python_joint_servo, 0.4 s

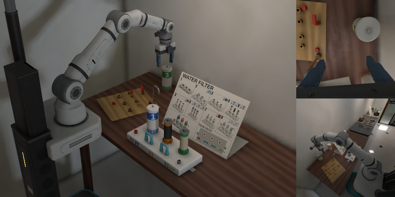R joints -5 51 65 -1 65 101, 736 62 218, -2 -1 -100, 100 -9 -2, 80. Torso joints 538. Base. Camera -796 -1515 1375, 56 63 -54, 75 -67 0
arm.servo_j([-0.095, 0.888, 1.142, -0.009, 1.131, 1.759])
arm.gripper.move(0.080)
torso.move(0.538)
base.move(0.000, 0.000, 0.000)

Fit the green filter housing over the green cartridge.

arm.servo_j([-0.146, 1.119, 0.726, -0.004, 1.306, 1.594])
